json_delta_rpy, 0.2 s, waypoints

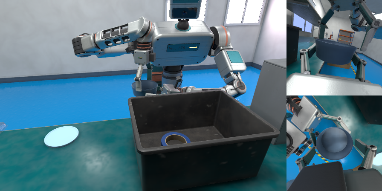R 498 -300 148, 0 0 -100, 87 -50 0, 144. L 501 -307 122, 9 -97 21, -100 -9 0, 121. Camera 1294 -434 487, -89 14 -44, 16 99 -1

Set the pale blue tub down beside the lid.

{"right": {"grip": 0.86}, "left": {"rotation": {"roll": 0.0, "pitch": 0.0, "yaw": 0.1}, "grip": 0.74}}
